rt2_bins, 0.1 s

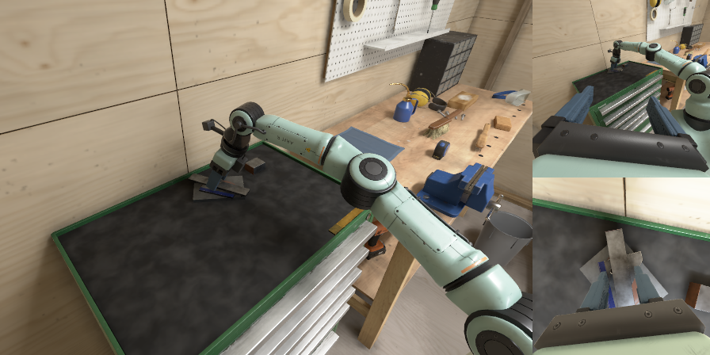R 484 -626 994, 39 -16 -91, -37 -93 0, 45. L 276 89 1197, 16 -97 -16, -94 -10 -32, 94. Camera 363 56 1495, -2 -81 -58, -100 0 4

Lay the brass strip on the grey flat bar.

0 121 130 134 128 128 127 132 128 128 128 128 128 128 0
